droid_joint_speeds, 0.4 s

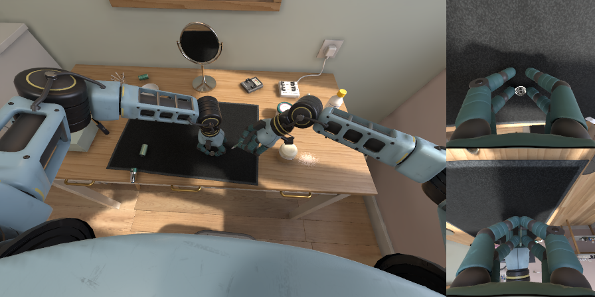R joints 58 45 -78 105 -93 56 52, 436 -38 96, 0 57 -82, -100 1 0, 0, tips 19 -7 131, 19 6 130, -19 8 131, -19 -8 131. L joints 81 25 -112 93 -104 64 -22, 454 78 20, 7 0 -100, -9 -100 -1, 15, tips 19 15 131, 19 -16 131, -19 -17 131, -19 18 131. Torso joints 684. Base. Head 6 60. Camera 120 6 617, 49 5 -87, 10 -100 0

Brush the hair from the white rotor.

[0.00, 0.00, 0.00, 0.00, 0.00, 0.00, 0.00, 1.00, 0.000, 0.000, 0.000, 0.000, 0.000, 0.000, 0.000, 0.000, 0.000, 0.000, 0.000, 0.000, 0.00, 0.00, 0.00, 0.00, 0.00, 0.00, 0.00, 1.00, 0.000, -0.013, 0.001, 0.000, 0.013, 0.002, 0.000, -0.009, 0.001, 0.000, 0.007, 0.001, 0.000, 0.000, 0.000, 0.000, 0.00, 0.00]
